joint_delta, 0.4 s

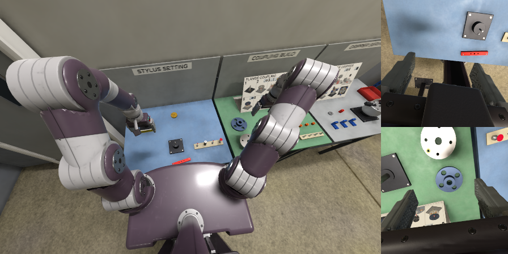R joints 39 43 -1 92 0 46 -39, 418 -481 1175, 0 0 -100, 0 100 0, 94. L joints 3 14 12 125 0 29 -3, 361 201 1191, 0 0 -100, 0 -100 0, 94. Torso joints 930. Base. Camera 8 -10 1789, 50 -5 -86, -11 -99 0

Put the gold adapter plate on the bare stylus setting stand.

R503496501504501498496500 L499495501506500498502500 B601545520
